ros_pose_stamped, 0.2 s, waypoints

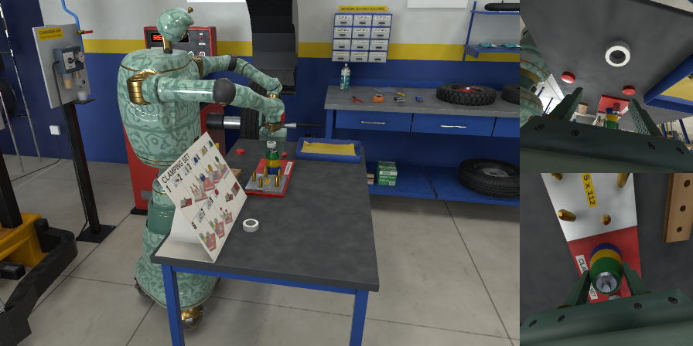R 506 -11 91, 0 -1 -100, -100 -4 0, 55. L 417 329 122, 1 -58 -82, 100 1 0, 82. Base. Camera 810 -1551 723, -21 89 -41, 97 23 -1
right_pose: {position: {x: 0.5057, y: -0.0109, z: 0.0913}, orientation: {x: 0.721, y: -0.693, z: 0.002, w: 0.002}}
right_gripper: {position: 0.0553}
left_pose: {position: {x: 0.4170, y: 0.3289, z: 0.1223}, orientation: {x: 0.670, y: 0.677, z: -0.212, w: 0.216}}
left_gripper: {position: 0.0819}
base: {forward: 0.0000, left: 0.0000, turn_left: 0.000}

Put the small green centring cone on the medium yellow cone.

right_pose: {position: {x: 0.5054, y: -0.0113, z: 0.0908}, orientation: {x: 0.721, y: -0.693, z: 0.002, w: 0.003}}
right_gripper: {position: 0.0756}
left_pose: {position: {x: 0.4171, y: 0.3289, z: 0.1225}, orientation: {x: 0.671, y: 0.677, z: -0.213, w: 0.215}}
base: {forward: 0.0000, left: 0.0001, turn_left: 0.000}
